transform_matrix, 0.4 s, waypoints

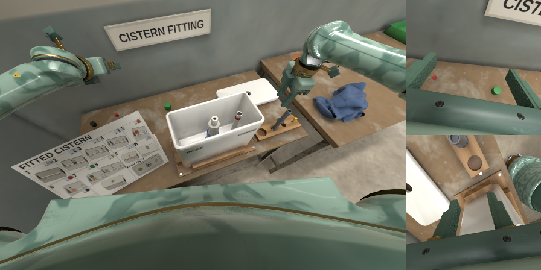R 460 -349 290, 1 0 -100, -100 3 -1, 44. L 588 334 369, 81 13 -57, 16 -99 0, 110. Base. Camera 108 -5 693, 47 -4 -88, -8 -100 0
right matrix: -0.033 -0.999 0.006 0.460 -0.999 0.033 0.002 -0.349 -0.002 -0.006 -1.000 0.290; gripper: 0.044
left matrix: 0.562 0.158 0.812 0.588 0.087 -0.987 0.131 0.334 0.823 -0.003 -0.569 0.369; gripper: 0.110
base: 0.000 0.000 0.000

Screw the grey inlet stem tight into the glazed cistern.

right matrix: 0.385 -0.923 0.007 0.470 -0.923 -0.385 0.000 -0.443 0.003 -0.007 -1.000 0.233
left matrix: 0.562 0.158 0.812 0.588 0.087 -0.987 0.132 0.334 0.823 -0.003 -0.569 0.369
